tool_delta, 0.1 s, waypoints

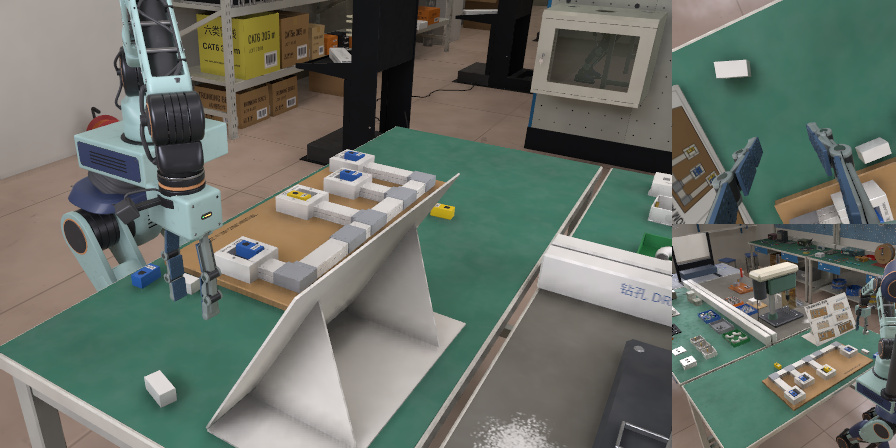R -208 521 793, 0 100 2, -77 -1 63, 64. Base. Camera 613, 1 45 89, 100 -2 0

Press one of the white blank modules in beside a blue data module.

R529481499501501508500 B499500500
